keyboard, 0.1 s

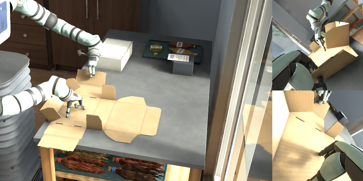R -229 970 1412, 1 100 0, 71 -1 70, 56, tips 10 -9 104, 11 84 105, 5 37 58. L -182 935 1654, 3 93 -37, -9 37 92, 0, tips 14 -27 90, 17 -40 89, 5 -37 54. Base. Camera 982, 2 51 86, 100 -4 0

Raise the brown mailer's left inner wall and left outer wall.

R> x15 thumb 0 2 0 index 0 -3 1 L> r7 s3 i2
